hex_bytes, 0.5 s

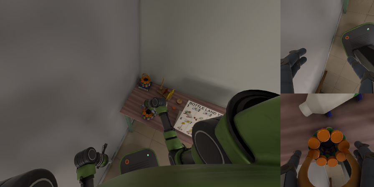R 70 850 380, 0 100 0, 85 -1 -53, 126, tips 0 -74 146, 12 73 146, -12 73 146. L -257 823 27, -27 96 10, 92 29 -25, 100, tips 0 59 145, 12 -58 147, -12 -58 146. Base. Camera 1783, 0 83 55, 100 0 0

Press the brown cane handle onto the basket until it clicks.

8057FF893800800800000800800800800800800800800800800800800800800800342800800800800800800800800800800800800
